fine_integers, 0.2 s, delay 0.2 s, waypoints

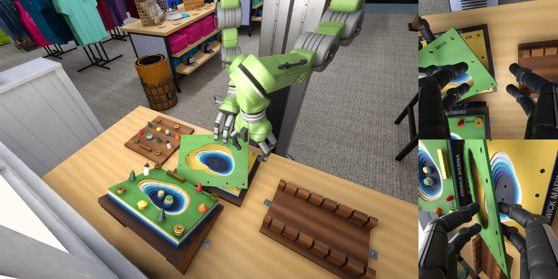R 468 -24 134, 66 3 -75, -75 -5 -67, 22, tips 18 -19 147, 18 19 147, -18 19 147, -18 -19 146. L 503 102 182, -17 -1 -99, 13 99 -3, 60, tips 18 38 147, 18 -38 147, -18 -38 147, -18 38 146. Base. Camera 873 235 622, -55 -44 -71, -54 83 -10
46774,-2410,13442,-18479,17359,-6685,2186,1833,-1880,14655,1842,1906,14662,-1842,1924,14666,-1842,-1900,14635,50260,10204,18193,-1899,-29704,258,5971,1831,3816,14689,1842,-3755,14660,-1842,-3759,14662,-1842,3769,14642,0,0,0

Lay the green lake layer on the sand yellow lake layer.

46749,-2361,13413,-18482,17357,-6684,2243,1838,-1907,14712,1842,1934,14652,-1842,1840,14674,-1842,-1864,14699,52026,9221,17243,1148,-29466,340,5999,1831,3791,14651,1842,-3732,14661,-1842,-3753,14663,-1842,3746,14643,-12,-43,-1
